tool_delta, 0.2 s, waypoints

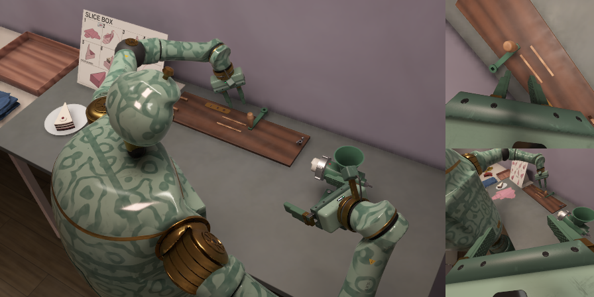R 111 873 679, -52 43 73, 81 -1 58, 110. L -59 1162 1327, 24 97 -10, -97 24 -7, 37. Base. Camera 2119, -7 72 69, 100 9 0

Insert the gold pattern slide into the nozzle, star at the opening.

R500500500 L485512504495497482500 B500500500
